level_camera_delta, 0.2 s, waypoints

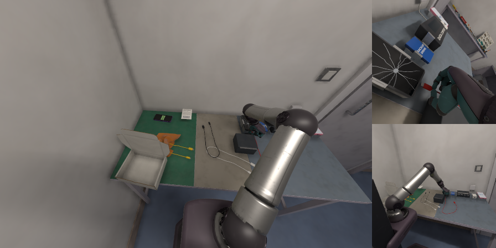R 469 688 531, -9 99 -10, 99 7 -15, 0, tips 17 37 106, 20 52 108, 6 43 71, -10 40 64, -22 39 58. Base. Camera 729, 0 73 68, 100 0 0

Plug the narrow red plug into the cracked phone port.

R500502505500500500501t500503498i500496498m500500500r500500500l500500500 B500500500
